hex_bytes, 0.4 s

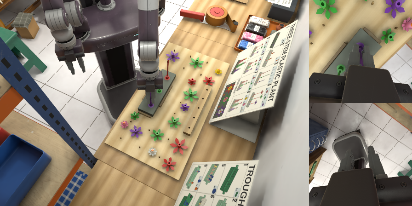R -317 738 587, 4 99 -14, -97 0 -26, 32. L -24 796 478, 1 96 -27, -100 0 -6, 8. Camera 873, -1 87 50, 100 1 0

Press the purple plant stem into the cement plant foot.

800800800800800800AA27F780181F7FE7F67FFA7A
